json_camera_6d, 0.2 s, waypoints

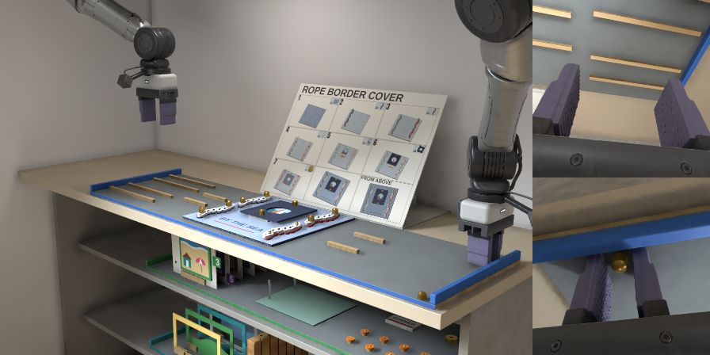R 376 136 1154, 0 97 23, -71 16 -68, 22. L -256 -141 1581, 1 97 23, -70 -16 69, 67. Base. Camera 415, 0 -97 -22
{"right": {"position": [0.376, 0.136, 1.154], "rotation": [0.699, 0.159, -0.697, -0.715, 0.161, -0.681], "gripper": 0.022}, "left": {"position": [-0.256, -0.141, 1.581], "rotation": [-0.712, 0.162, -0.683, -0.702, -0.156, 0.694], "gripper": 0.067}, "base": [0.000, 0.000, 0.000]}

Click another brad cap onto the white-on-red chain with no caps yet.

{"right": {"position": [0.376, 0.136, 1.153], "rotation": [0.697, 0.159, -0.699, -0.717, 0.160, -0.678], "gripper": 0.000}, "left": {"position": [-0.256, -0.141, 1.581], "rotation": [-0.712, 0.160, -0.684, -0.703, -0.163, 0.693], "gripper": 0.067}, "base": [0.000, 0.000, -0.001]}
